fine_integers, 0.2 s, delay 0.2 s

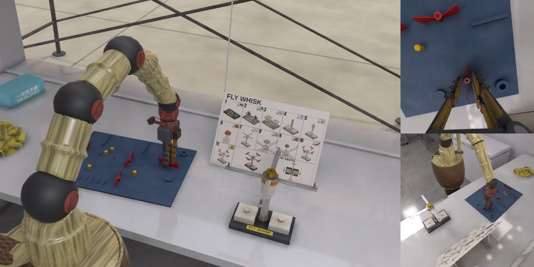R 702 5 30, 0 0 -100, 100 -8 0, 28. Base. Camera -560 -587 1094, 78 29 -55, 37 -93 4
70234,521,2992,23069,21307,-6,2791,0,0,0

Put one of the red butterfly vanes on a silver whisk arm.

70223,507,2997,23068,21304,23,794,-3,-10,1
